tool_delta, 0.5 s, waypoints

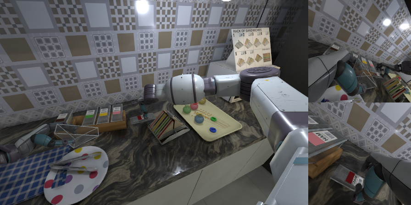R -72 554 660, 0 100 0, -32 0 95, 29, tips 24 24 133, 24 93 136, 8 55 93. L -373 440 376, 84 43 32, 36 -1 -93, 52, tips 22 -22 153, 30 -93 155, 6 -94 154. Base. Head -34 35. Camera 596, 0 57 82, 100 0 0

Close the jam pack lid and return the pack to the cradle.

R514501534501500499501t500500501i500500500m500500500 L499500500500500500486t503462490i499527494m500514496 B500500500
